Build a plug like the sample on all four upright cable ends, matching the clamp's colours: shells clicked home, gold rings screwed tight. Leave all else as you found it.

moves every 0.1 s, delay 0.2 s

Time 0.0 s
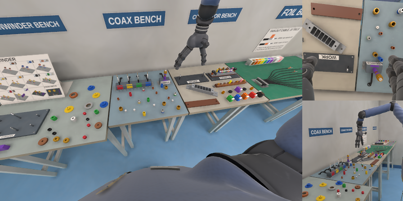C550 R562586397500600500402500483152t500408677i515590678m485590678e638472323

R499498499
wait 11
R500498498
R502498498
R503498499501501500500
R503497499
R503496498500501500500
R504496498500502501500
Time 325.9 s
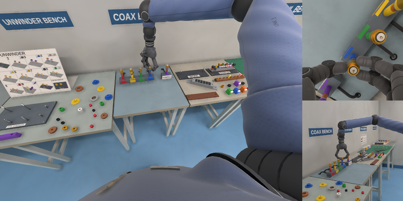C550 R497615427500600500439500579015t500479658i515516660m485517660e589511373

R497499498500524500500
hold
hold
R499498499500500500500
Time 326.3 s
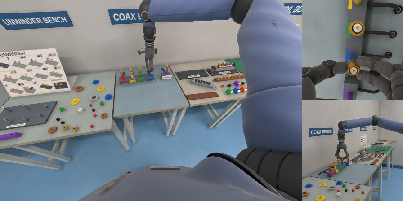C550 R497615427500600501482499598015t500480658i515517660m485518660e589513373

hold
hold
hold
R499499499
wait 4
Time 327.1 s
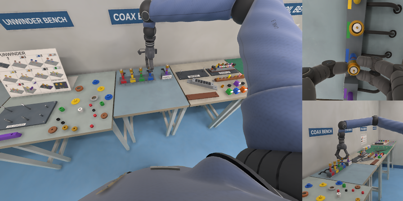C550 R497615427500600501483499598015t500480658i515517660m485518660e590513373

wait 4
R498499498t500504497i500498499m500496498e497497500
R497499498t500501500i500499500m500499500e494494500
R497498498499500499500t500499500i500501500m500501500
Rt500497500i500503500m500502500
R498498499t500496500i500504500m500503500e497498500
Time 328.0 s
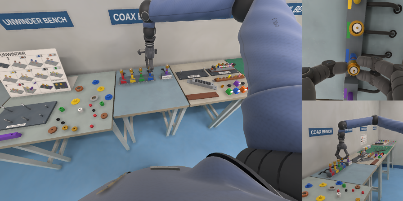C550 R496615427500600501483499598016t500479658i515517660m485518661e589512373

R499497499500499500500t500495500i500506500m500505500e498495499
R499495498500493500500t500497500m500505499e500500500
R500495498500483500500t500499500m500503499
R500497499500469500500
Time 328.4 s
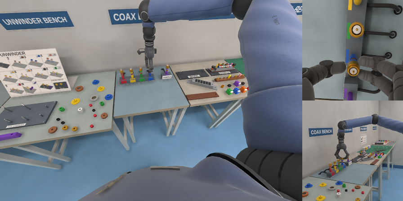C550 R496614427500600500481500598025t500475658i515522660m485523661e588510372

R500498500500458500500
R500498499500452500500e496491498
R500498499500450500500
R499498499500448500500e495488497
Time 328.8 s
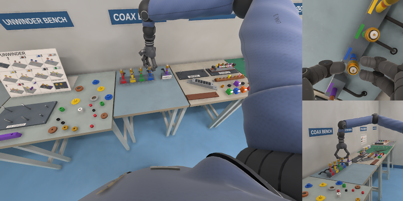C550 R497614427500600500438500578027t500474658i515524660m485525660e588508372

R499499500500448500500
R500499500500449500500e494489497
R500499499500449500500
R499498499500448500500e494487496
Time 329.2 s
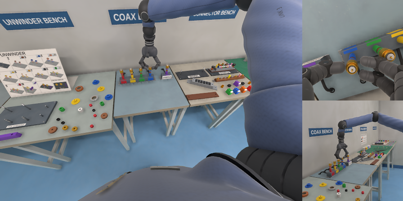C550 R497614427500600500401500515027t500474658i515524660m485525660e586503371

R499498499500448500500
R499498500500449500500e492487496
R499499499500448500500
R499499499500448500500e491487496
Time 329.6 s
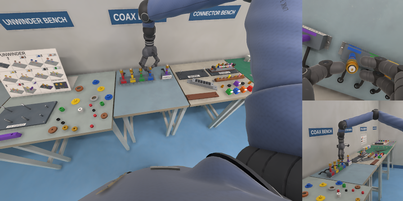C550 R497614427500600500417500444027t500474658i515524660m485525660e584497369

R499498499500449500500
R498498499500448500500e489486495
R498498499500448500500
R498498499500448500500e489486494
